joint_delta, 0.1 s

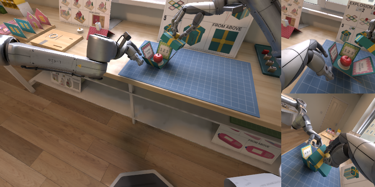R joints 53 59 -18 100 112 -71 -17, 648 -214 139, -2 43 -90, 41 83 38, 13, tips 16 35 134, 25 64 135, 6 65 135, -11 58 132. L joints 87 49 -96 118 22 -42 145, 640 -61 36, 5 -71 -70, -100 -6 0, 24, tips 15 -23 122, 17 -79 124, 7 -47 80, -11 -44 71. Torso joints 505. Base. Head -5 51. Camera 132 -8 398, 63 -6 -78, -9 -100 0

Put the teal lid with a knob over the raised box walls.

R487492504493510499482487t499514496i499493498m500493497r500500500 Lt500500500i500500500m500500500r500500500 B500500500
